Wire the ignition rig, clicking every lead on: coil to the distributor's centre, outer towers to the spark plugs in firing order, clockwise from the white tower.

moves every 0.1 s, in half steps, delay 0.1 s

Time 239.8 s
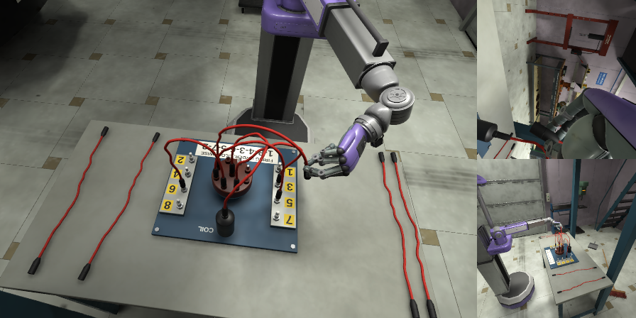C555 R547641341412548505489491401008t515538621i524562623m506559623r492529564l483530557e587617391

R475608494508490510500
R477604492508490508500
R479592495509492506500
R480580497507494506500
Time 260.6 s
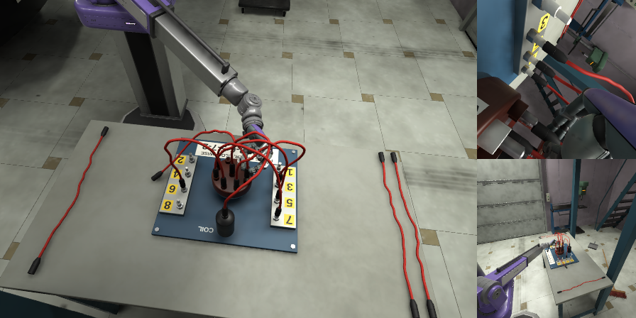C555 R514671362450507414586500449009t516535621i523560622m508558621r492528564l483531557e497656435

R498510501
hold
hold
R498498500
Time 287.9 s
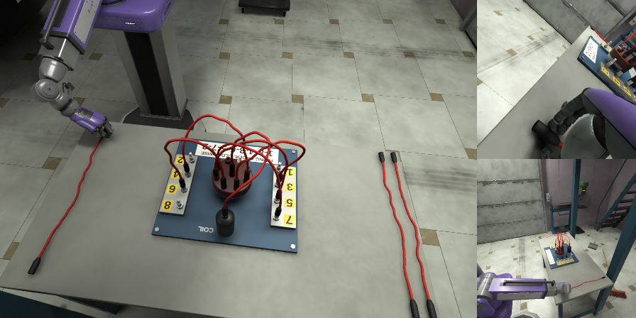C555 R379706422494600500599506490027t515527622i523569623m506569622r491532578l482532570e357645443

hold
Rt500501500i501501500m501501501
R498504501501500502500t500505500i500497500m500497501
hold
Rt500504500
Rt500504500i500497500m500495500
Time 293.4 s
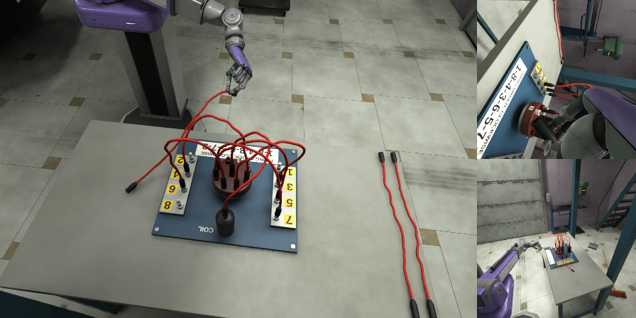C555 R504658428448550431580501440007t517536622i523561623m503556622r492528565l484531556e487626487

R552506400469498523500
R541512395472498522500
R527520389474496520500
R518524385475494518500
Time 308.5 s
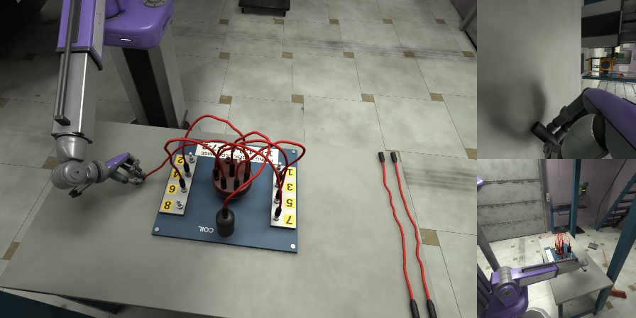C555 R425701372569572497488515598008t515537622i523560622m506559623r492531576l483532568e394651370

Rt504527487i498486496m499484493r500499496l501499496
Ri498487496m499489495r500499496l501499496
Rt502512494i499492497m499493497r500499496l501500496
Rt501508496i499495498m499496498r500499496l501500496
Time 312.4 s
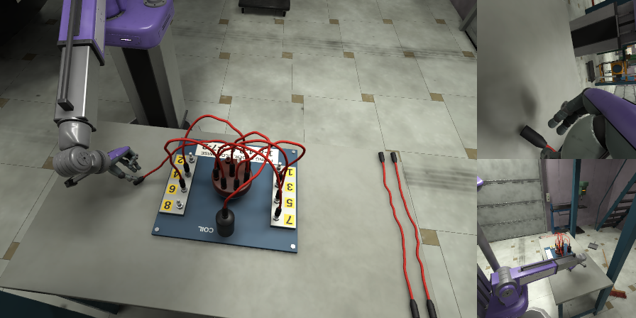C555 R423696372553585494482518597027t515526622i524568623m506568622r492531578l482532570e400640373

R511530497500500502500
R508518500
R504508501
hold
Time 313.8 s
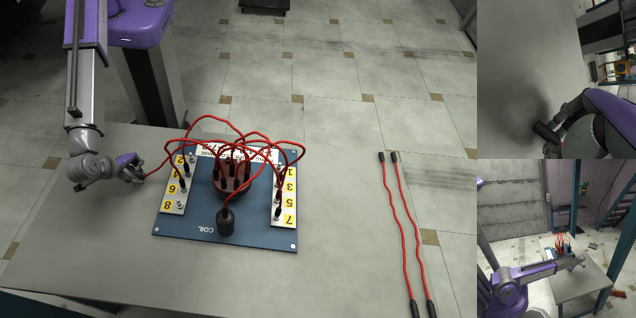C555 R426702371552585494482518597014t515534622i524565623m506562623r492531578l482532570e403645372

Ri500497500m500501500
hold
Ri500497500
Ri500497500
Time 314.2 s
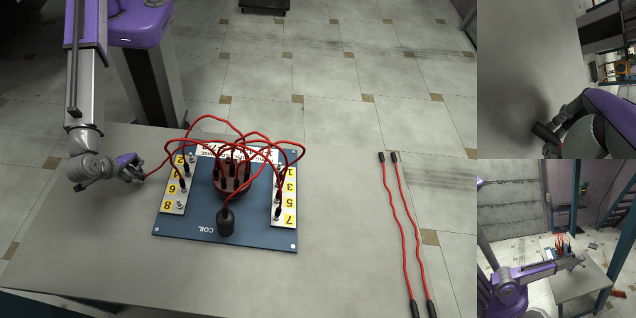C555 R426702371552585494482518597015t515533622i524563623m506562623r492531578l482532570e403645372

Ri500497500
Rt501507498i499499500m500497499r500500499
Rt502518493i498494498m500492496r500499496l501500498
Rt503527488i497489497m499487494l501499496
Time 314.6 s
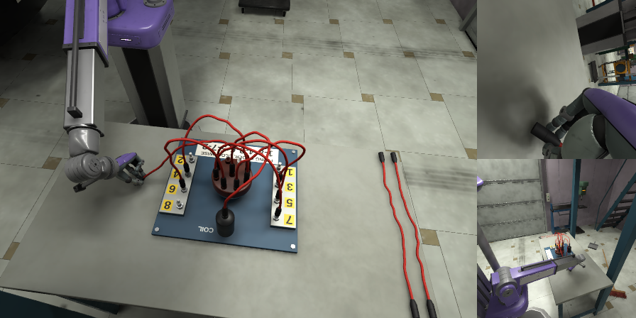C555 R426702371552585494482518597011t515535621i524562623m506561622r492531577l482532570e403645372

Rt503526488i498486496m499487494r500499496l502499496
Rt503524489i498485496r500499496l502499496
Rt504525488i498486496r500499496l501500496
Ri498486496r500499496l501499496
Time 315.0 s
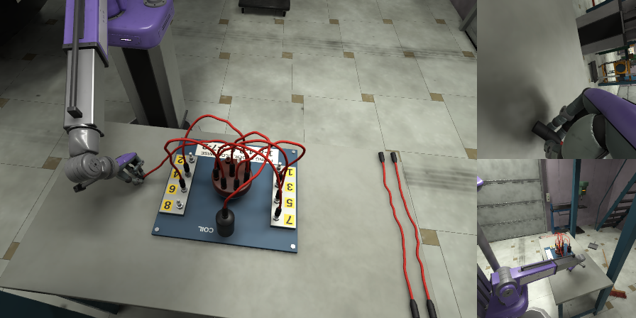C555 R426702371552585494482518597009t515537621i524561623m506560622r492530573l483531564e403645372

Rt504526487i498486496m500487494r500499496l501499496
Rr500499496l501500496
Rr500499496
R500486502m499486494r500499496
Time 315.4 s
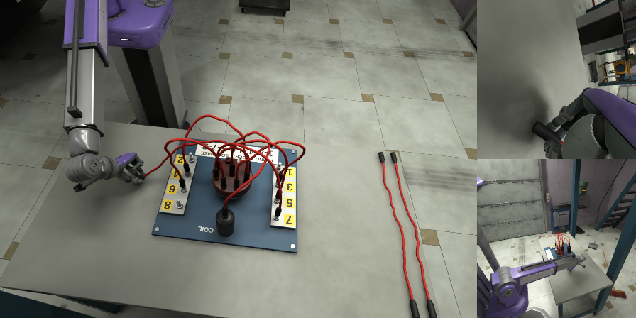C555 R426702371552585494482518597009t515537621i524562623m507560622r492528569l484531559e403645372

R500464502i497485496r500500496l500500498
R506440501499502498500
R512420501497504495500
R517402496496506491500t504527487r500500497
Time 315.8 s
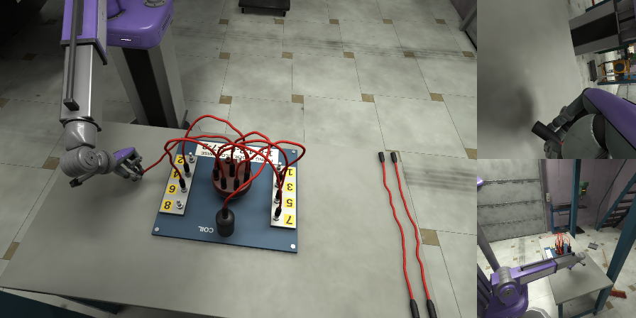C555 R427691371553585492484519597009t515537621i523561623m506560622r492528566l484531557e404636373

R518392492495508486500
R517388488494508482500
R516386487494508482500
R516384485494510482500
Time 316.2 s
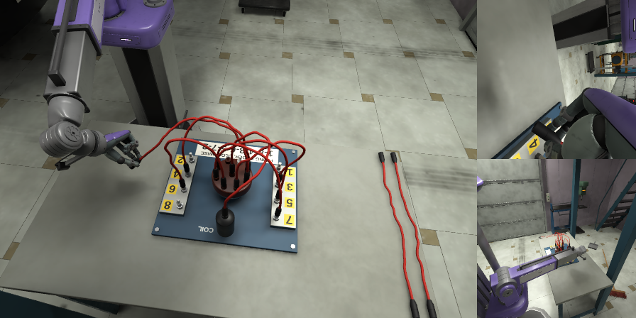C555 R431670369560579487490523597009t515537621i523561623m506560622r492528565l483531556e403622374

R518384486494510482500
R518386486495510480500
R518386486495510480500
R518386486495510480500
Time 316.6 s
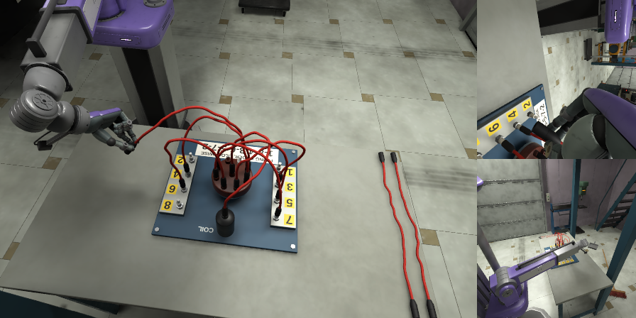C555 R436646365568571479501528596009t515537621i523561623m506560622r492528564l483531556e400603374

R518386484495508478500
R519388480496508474500
R521392474497510470500
R527428467500510465500
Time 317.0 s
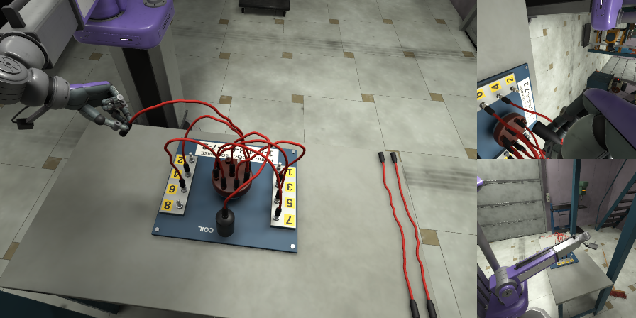C555 R441619360577557472513529595009t515537621i523561623m506560623r492528564l483531556e397583373

R530490462506508458500
R530552462508508459500
R524590469509508465500
R520610476507506471500
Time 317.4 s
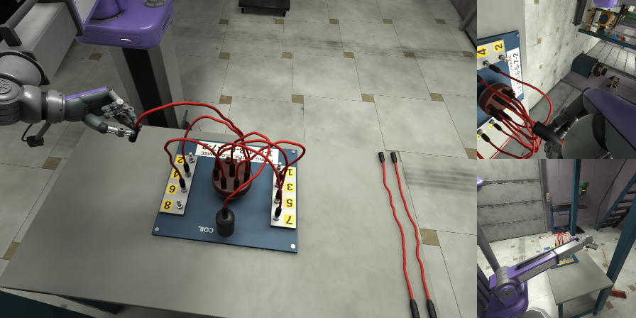C555 R448622353587538470524520595009t515537621i523561623m506560623r492528564l483531556e395592368

R519618480506506477500
R518616484507506479500
R519614488507504481500
R521614491507504481500
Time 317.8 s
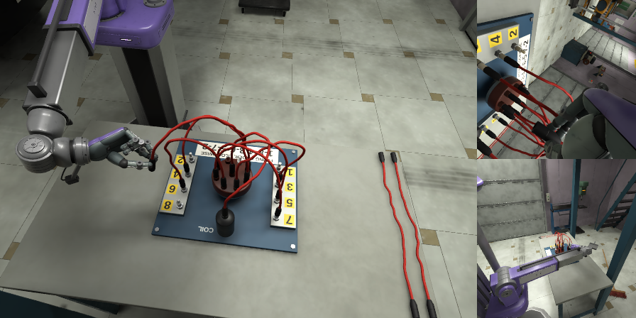C555 R452647349592524468530510595009t515537621i523561623m506560623r492528564l483531556e396621363

R522610493506504483500
R524598496505504487500
R523584498503504488500
R519566499502504492500
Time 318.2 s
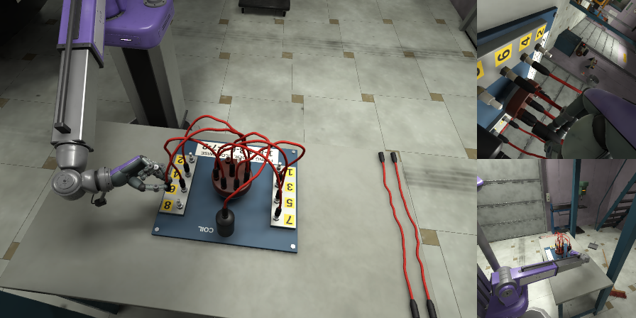C555 R459671347593513466534501594009t515537621i523561623m506560623r492528564l483531556e399653361

R514550501501502496500
R508532502
hold
hold
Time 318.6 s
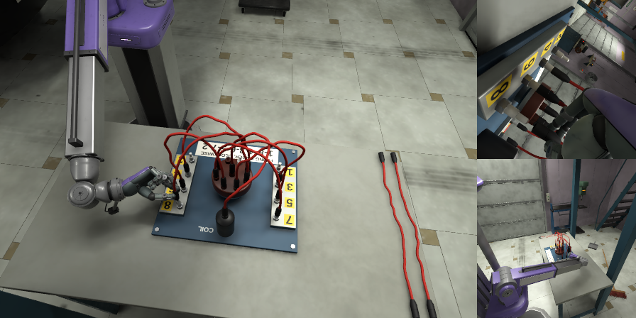C555 R461679346593512466535500594009t515537621i523561623m506560623r492528564l483531556e401661361

hold
R500498502
hold
R500498502
hold
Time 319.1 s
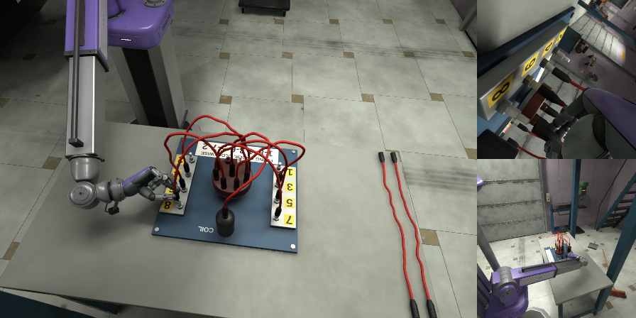C555 R461679346593512466535500594009t515537621i523561623m506560623r492528564l483531556e401661361

hold
R500502502
R500506502
R500508502
R500506502
R500508502
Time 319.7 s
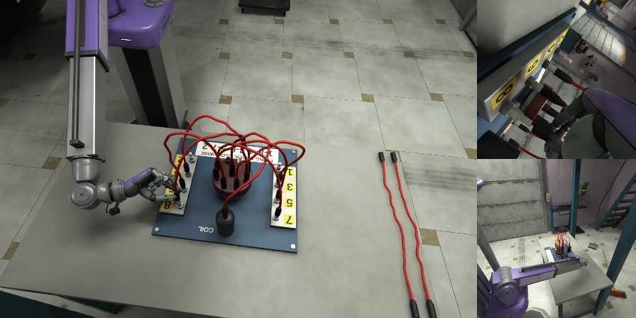C555 R461681346593512466535500594009t515537621i523561623m506560623r492528564l483531556e401662361

R498510501
hold
hold
hold
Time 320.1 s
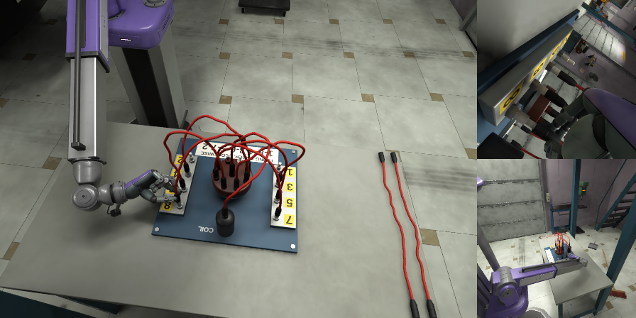C555 R461683346593512466535500594009t515537621i523561623m506560623r492528564l483531556e401664360

hold
hold
hold
Rt506527487m499485493r499501498
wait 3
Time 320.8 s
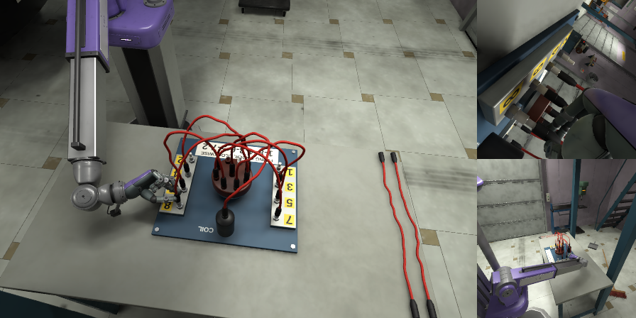C555 R461683346593512466535500594009t515536621i523561623m506560623r492529564l483531556e401664360

R496504501502496492500t508540474i497477492m498478488r500501499l500500502
R494512500503494488500t511551457i495468485m498471480
R494518499502496492500t512551455m498470480r500500499
R495524497t512551455i495468485m497470480l501500501
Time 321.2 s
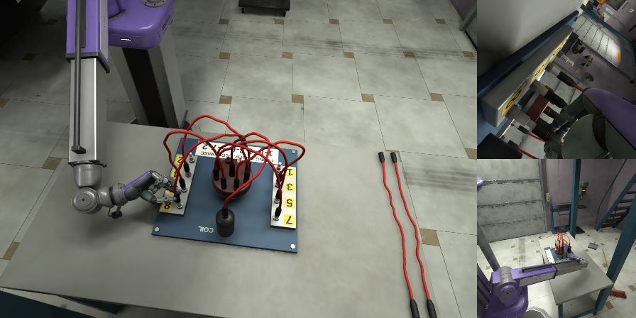C555 R461683346594508468532498595008t515537621i523560622m507559622r492529564l483531557e401667359

R497524495i494467484m498469480
R499526496t512551456l501500500
R498528493501494502500
R494528490501488502500i494465483m498467478
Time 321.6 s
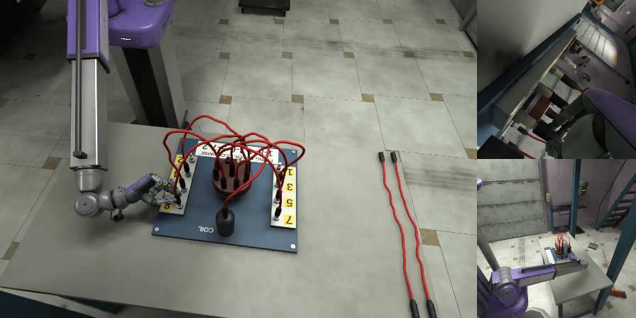C555 R461687346595507469531497595007t513538621i523561623m506560623r492529564l483530557e401672356

R493526494500498502500
R494528499500510502500
R498528501501520504500
R500526502501520504500
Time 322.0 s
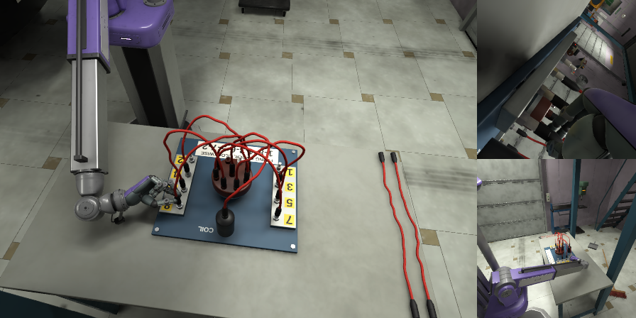C555 R461687346595506469532496595007t511538620i523561623m505560623r492529564l483530557e401673359

R497524497499506504500
R496524491499490504500
R496524491499488504500
hold
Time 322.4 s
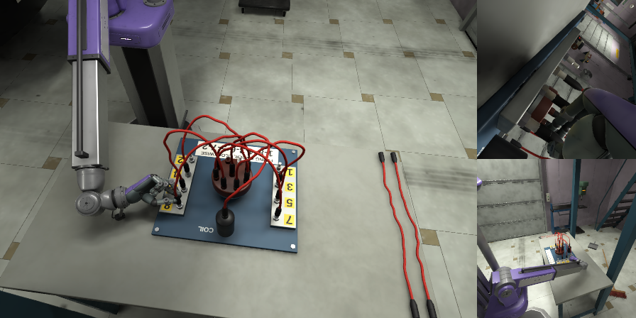C555 R461688346595506468532496595008t510538620i523561623m505561623r492529564l483530557e401673357

hold
R497514497t512543471i496473489m499473485
R496504499t504517493i499491497m500490496
R498496500t500499500i500501500m500501500r500499500l501500500
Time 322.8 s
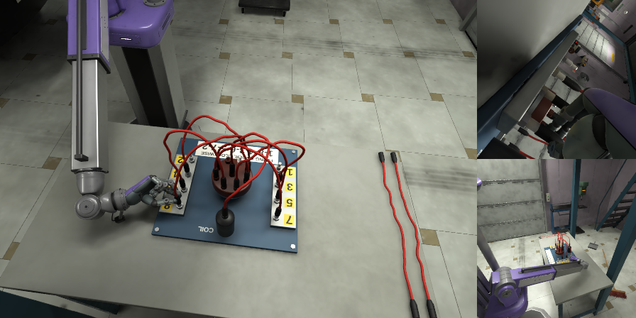C555 R461688346595506469531496595008t510538621i523561623m505561624r492529564l483530557e401672357

R495488503r500499500l500499500
R484474508t499499499m500500499r500501500l500500501
R468462513i499500500m500500499r500501500l500501500
R452458525503502505500t500497500i500502500m500503500l500501500
